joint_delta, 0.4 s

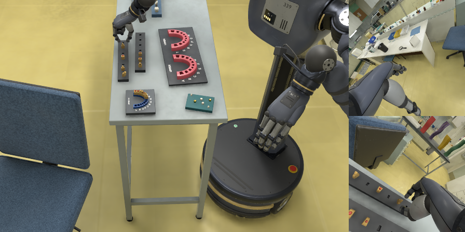R joints 28 100 -66 114 32 -43 94, 383 -548 55, 0 0 -100, 77 -64 0, 12, tips 15 28 124, 15 66 126, 6 44 74, -10 40 66, -21 39 59. L joints 60 48 -24 112 56 -108 34, 533 298 334, 0 0 -100, -100 0 0, 96, tips 15 12 123, 21 -106 124, 4 -106 125, -13 -107 122, -28 -104 102. Torso joints 746. Base. Camera 1223 611 1178, -47 -46 -75, -73 69 3

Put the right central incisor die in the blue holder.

R494471495476477508500501t499500500i500500500m500500500r500500500l500500500 B500500500
